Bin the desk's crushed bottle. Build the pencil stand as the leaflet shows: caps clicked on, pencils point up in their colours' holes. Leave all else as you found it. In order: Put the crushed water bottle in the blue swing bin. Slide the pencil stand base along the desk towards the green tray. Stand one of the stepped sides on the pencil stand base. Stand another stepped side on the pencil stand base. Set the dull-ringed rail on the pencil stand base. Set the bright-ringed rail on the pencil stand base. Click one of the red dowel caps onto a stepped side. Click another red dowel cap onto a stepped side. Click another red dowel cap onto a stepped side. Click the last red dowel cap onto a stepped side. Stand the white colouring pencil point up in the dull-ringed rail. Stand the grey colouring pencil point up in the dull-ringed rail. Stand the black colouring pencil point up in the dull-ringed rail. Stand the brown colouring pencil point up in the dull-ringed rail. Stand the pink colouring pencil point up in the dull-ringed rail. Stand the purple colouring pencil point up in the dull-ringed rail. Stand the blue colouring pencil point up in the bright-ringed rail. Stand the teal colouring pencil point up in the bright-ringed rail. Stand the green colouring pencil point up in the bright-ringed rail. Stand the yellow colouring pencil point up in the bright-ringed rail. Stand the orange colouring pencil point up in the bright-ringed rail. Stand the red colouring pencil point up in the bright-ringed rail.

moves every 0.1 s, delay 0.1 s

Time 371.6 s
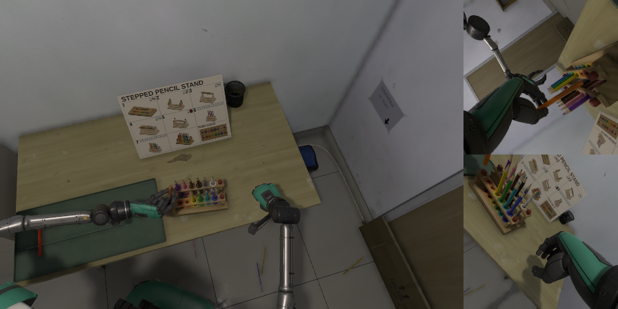C565 R531760327509599507450499587024t515527624i521566625m504566626r487567622l472569610e533721222 L456745332552513584416492554006t516464625i524443626m507444626r490457556l478458551e333705286

L521516502501491491500e524527504
L509515501501496495500e514518500
L503511500
L500507499
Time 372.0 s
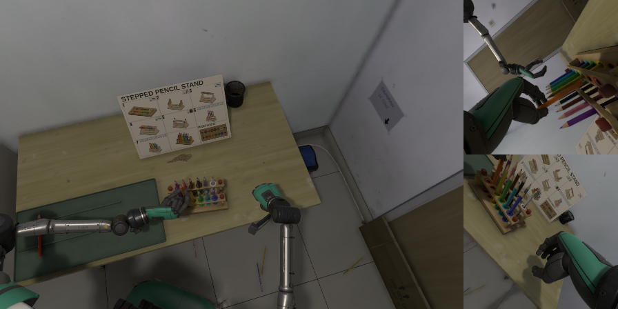C565 R531760327509599507450499587024t515527624i521566625m504566626r487567622l472569610e533721222 L461750333546508588411500546006t516464625i524443626m507444626r490457556l478458551e339712287

L500503500
hold
hold
hold
L499504499501500501500
